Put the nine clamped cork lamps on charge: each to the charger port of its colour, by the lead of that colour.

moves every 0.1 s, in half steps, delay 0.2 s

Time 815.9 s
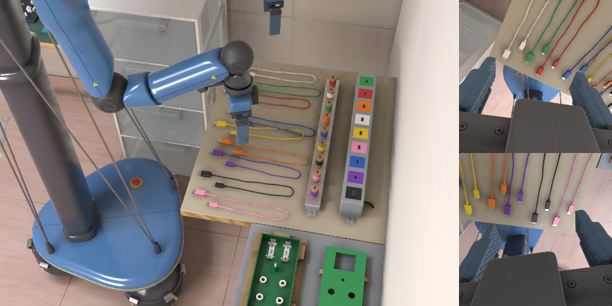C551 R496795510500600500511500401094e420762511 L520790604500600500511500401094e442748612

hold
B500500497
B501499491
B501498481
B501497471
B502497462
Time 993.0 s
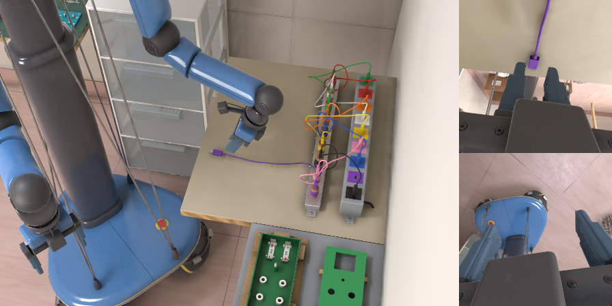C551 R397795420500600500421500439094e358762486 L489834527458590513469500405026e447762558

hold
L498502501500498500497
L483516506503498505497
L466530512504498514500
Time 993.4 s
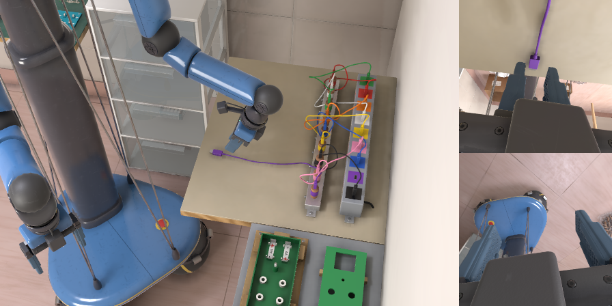C551 R396795420500600500421500439094e358762486 L489834527458590513469500405026e446762558

L459536513505498520500
L465536510507498519500
L475530508504498514500
L486522504
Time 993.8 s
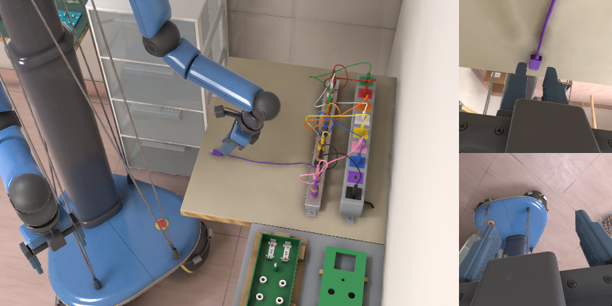C551 R396795420500600500421500439094e358762486 L483840529450585515471500404023e447762558

L495512503
hold
L498500501
hold
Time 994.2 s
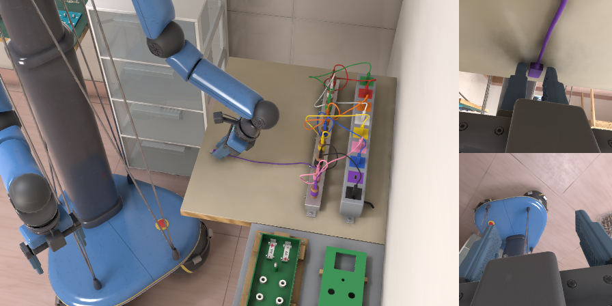C551 R397795420500600500421500439094e358762486 L479845530445582516472500404023e449762557

L500500500500500500477
hold
hold
hold
hold
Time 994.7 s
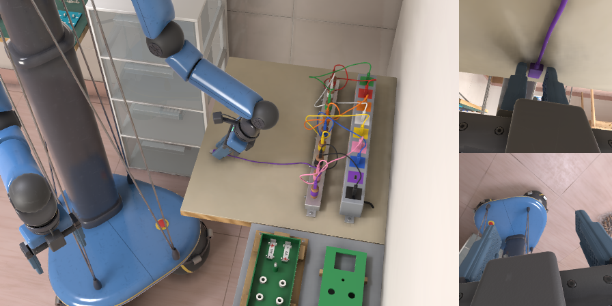C551 R397795420500600500421500439094e358762486 L479845530445582516471500404023e449762557

hold
L500496500499500498500
L502480499498500492500
L505462497497500484500
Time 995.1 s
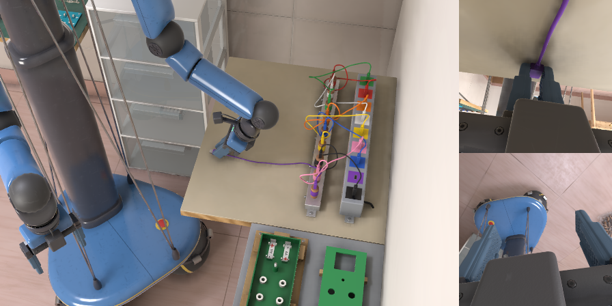C551 R396795420500600500421500439094e358762486 L479845530445582516471500404015e449762557

L514444493492498475500
L525430488492498469500
L543422479490498465500
L560422472489498463500
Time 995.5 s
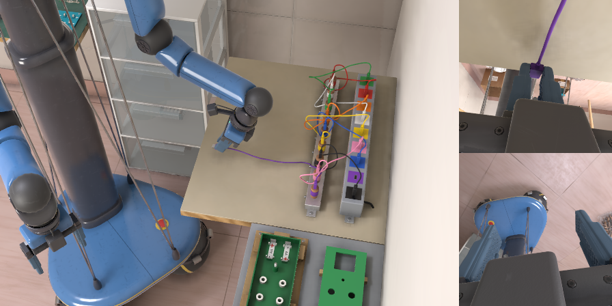C551 R397795420500600500421500439094e358762486 L482835529458590512472500404015e442763561

L571428464491500462500
L580436460492500464500
L587442454490498465500
L589448454490498465500
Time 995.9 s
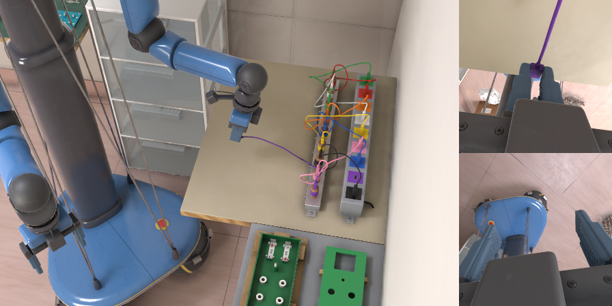C551 R396795420500600500421500439094e358762486 L495819523485599505473501404015e437763564

L590456453490498465500
L592462452490500465500
L596468450490500465500
L598476449492498464500
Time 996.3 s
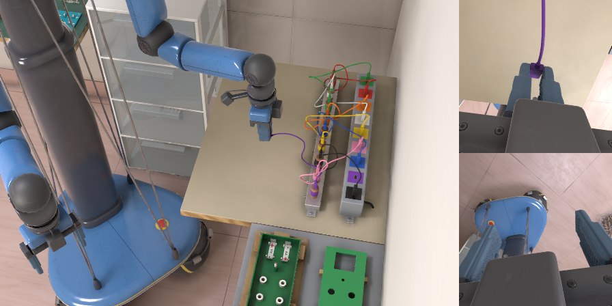C551 R397795420500600500421500439094e358762486 L515808512510599498475501403015e443763560

L600484450491498462500
L601494452489500459500
L601506456488498455500
L599520462487498453500
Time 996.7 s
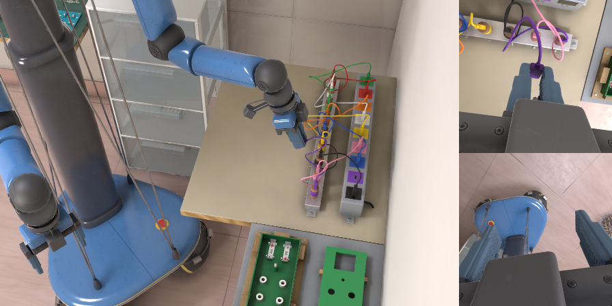C551 R397795420500600500421500439094e358762486 L537804502537592492476501403015e451761554

L593540471486498451500
L579558480488498451500
L553566490488498457500
L531564496491500467500
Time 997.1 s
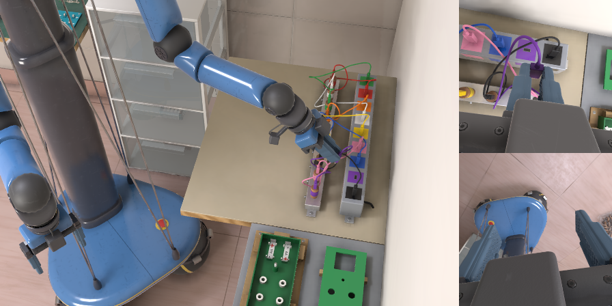C551 R396795420500600500421500439094e358762486 L558810494567573485478501402015e455760550

L515556499494502483500
L508546503497502495500
L516526510
L527508514
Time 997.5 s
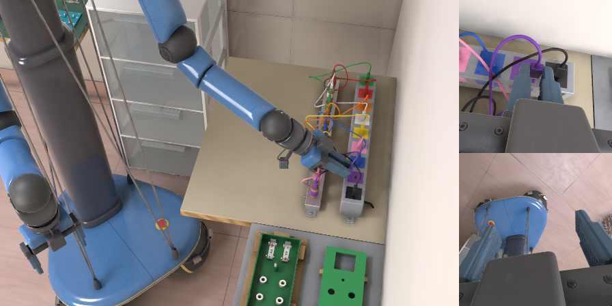C551 R397795420500600500421500439094e358762486 L565821493580558482478500402015e458759548

L526502512
L520500508
hold
L497500499
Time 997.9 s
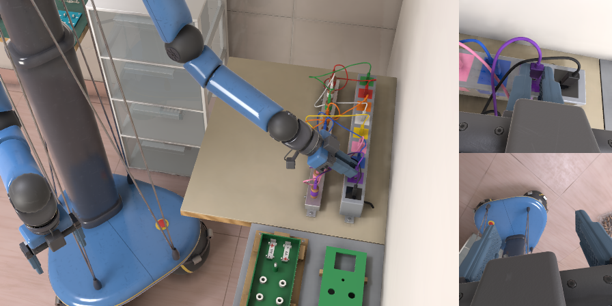C551 R397795420500600500421500439094e358762486 L570825495580557481478500403015e462757547

hold
L496498500
hold
hold
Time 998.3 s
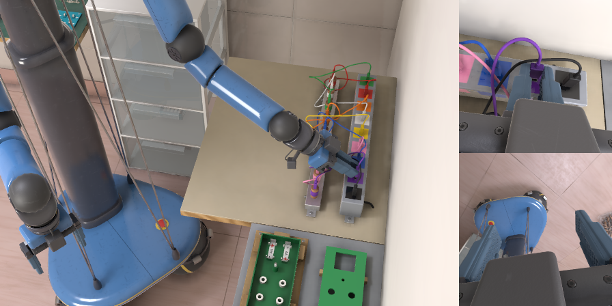C551 R396795420500600500421500439094e358762486 L570825495580557482478500403015e463757546

L503502501
hold
L502504499
L500510500
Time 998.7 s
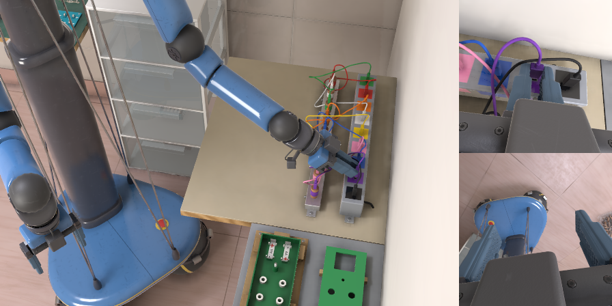C551 R397795420500600500421500439094e358762486 L570825495580557481478500403015e463757546

L500516500
L500520500
L500522500
hold
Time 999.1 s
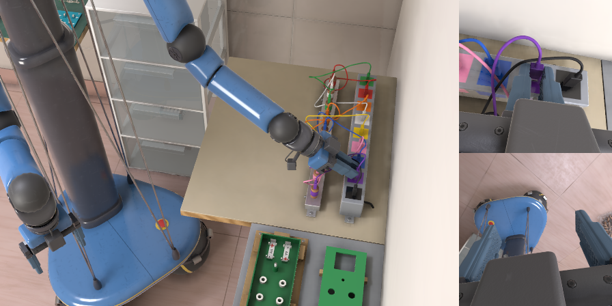C551 R396795420500600500421500439094e358762486 L570826495580556481478500403015e464756546

hold
L500522500
L500528500
L499534503
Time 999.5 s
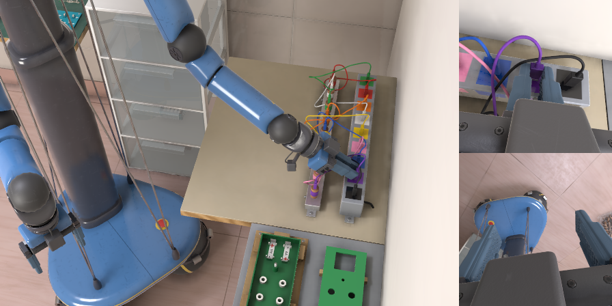C551 R396795421500600500421500439094e358762486 L570827495581556481478500403015e465756545

L499540503
L500538500
L498530501
L498516501
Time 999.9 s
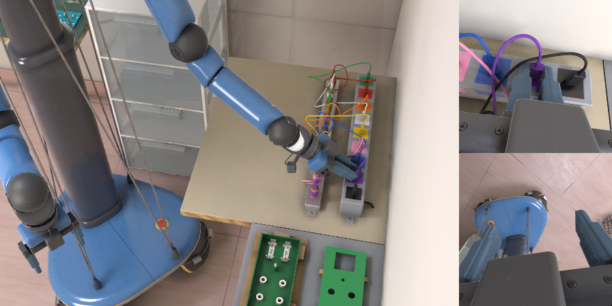C551 R396795421501600500421500439094e358762486 L570828495582554481478500403015e466755544

L498502501
L500500500
L500498500
hold
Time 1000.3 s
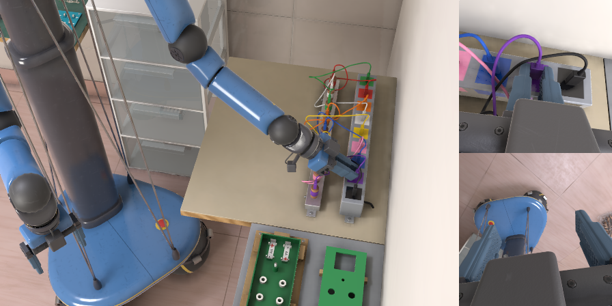C551 R397795420500600500421500439094e358762486 L570828495580557481478500403015e465756545

hold
L499498498500500500515
hold
hold
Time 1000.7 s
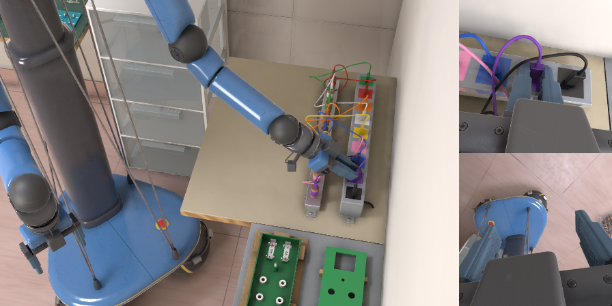C551 R396795420500600500421500439094e358762486 L570828495580557482478500403015e465756545

hold
L499502503
hold
L496498502
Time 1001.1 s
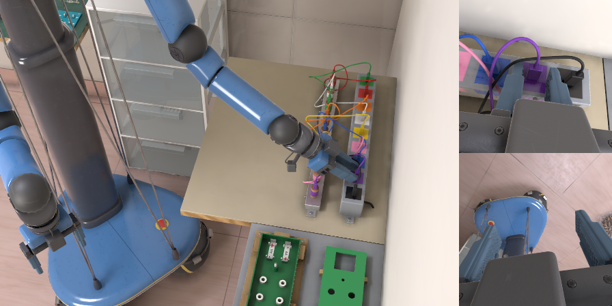C551 R396795420500600500421500439094e358762486 L570828495580557481478500403029e465756545

L485484505
L471468509501500502500
L461450512502498510500
L457436512505498520500
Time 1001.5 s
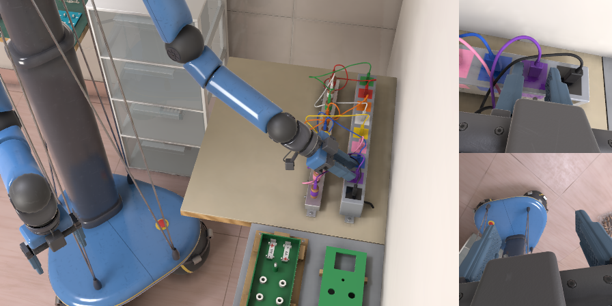C551 R397795420500600500421500439094e358762486 L568826496580558482478500403029e462757547

L451430510507500528500
L447428510506502531500
L440432513507502528500
L433438517507500528500
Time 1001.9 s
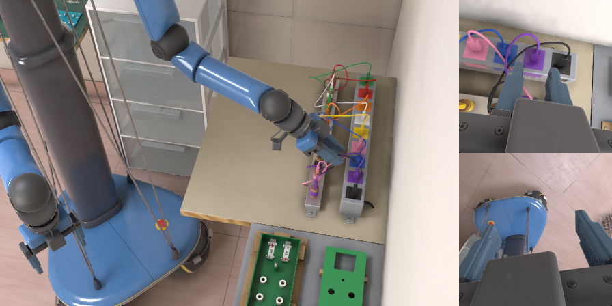C551 R396795420500600500421500439094e358762486 L558812498570570484478500402030e453761553

L424450518506498526500
L416460520507498523500
L411472522506500522500
L411482522505500520500
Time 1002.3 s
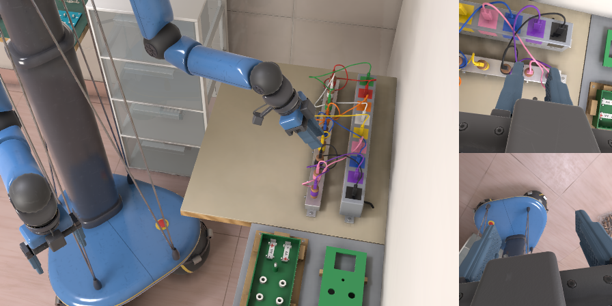C551 R397795420500600500421500439094e358762486 L542799501554583487478499403030e448762556

L424492521505498515500
L443498516505498511500
L469500508
hold
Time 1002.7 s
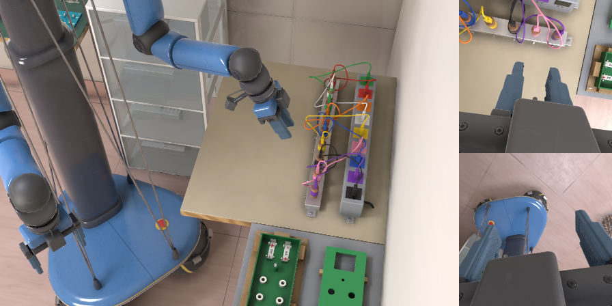C551 R396795420500600500421500439094e358762486 L524796506543590490477500403030e440763561

hold
hold
hold
hold
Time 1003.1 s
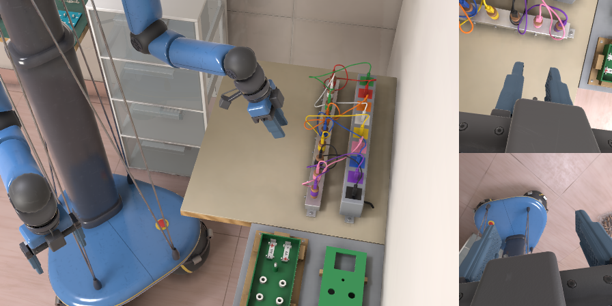C551 R397795420500600500421500439094e358762486 L521796506542590491478500403030e439763562

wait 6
L498500501
hold
hold
hold
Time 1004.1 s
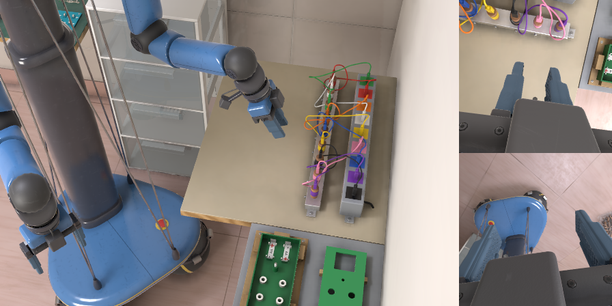C551 R397795420500600500421500439094e358762486 L521796506542590491478500402030e439763562

hold
hold
hold
hold
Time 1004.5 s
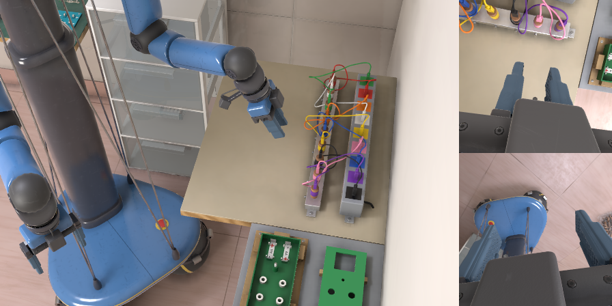C551 R396795420500600500421500439094e358762486 L521796506542590491478500402030e439763562

done
